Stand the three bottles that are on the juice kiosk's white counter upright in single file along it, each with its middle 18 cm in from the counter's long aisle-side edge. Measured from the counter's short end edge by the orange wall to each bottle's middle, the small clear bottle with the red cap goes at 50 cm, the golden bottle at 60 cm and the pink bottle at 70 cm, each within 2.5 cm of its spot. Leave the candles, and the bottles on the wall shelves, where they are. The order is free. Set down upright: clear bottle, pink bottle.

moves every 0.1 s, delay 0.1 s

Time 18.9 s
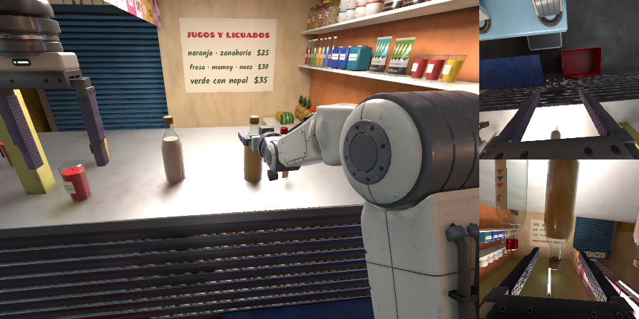C525 R509554420481513597402500480080e535516293 L437535324500600500401500490080e448510262

R467479485500493500500
R459480487500492500500
R453482489500491500500
R450484491501491500500
R449485494501491501500
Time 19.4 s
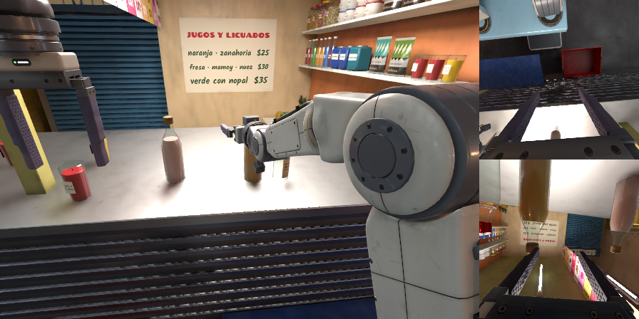C525 R494546415471513595404500470080e533515289 L437535324500600500401500490080e448510262

R448487496501491501500
R447488499500491501500
R447489502500492500500
R448489505500492500500
R448491508500493500500
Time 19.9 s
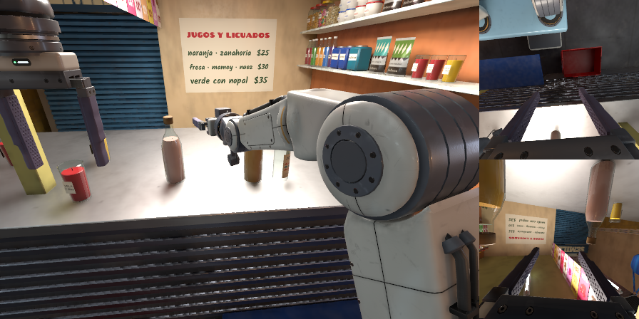C525 R473542415460512591408500460080e528517292 L437535324500600500401500490080e448510262

R448492510501493500500
R448493511501493500500
R450495513501493500500
R453496514500494500500
R460498514
